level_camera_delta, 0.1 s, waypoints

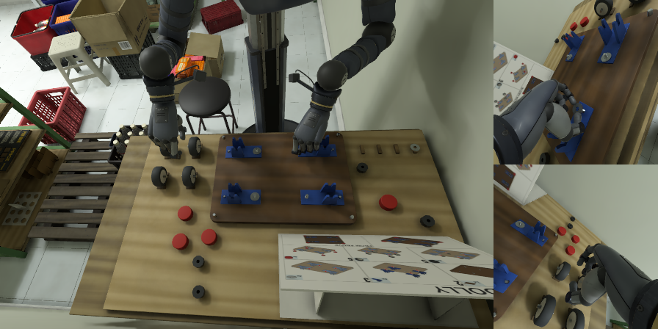R -240 554 391, 0 100 -1, -5 -1 -100, 22, tips 16 21 106, 17 73 108, 6 43 74, -10 40 66, -21 39 60. L 108 646 425, 8 99 -6, 61 0 79, 10, tips 18 -29 107, 18 -63 108, 6 -44 65, -10 -42 58, -22 -42 52. Camera 1548, -9 86 50, 99 11 0

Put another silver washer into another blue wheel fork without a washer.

R501500499500499500501t500500500i500500500m500500500r500500500l500500500 L500508500500500500490t499497498i501504498m500500501r500500501l500500500
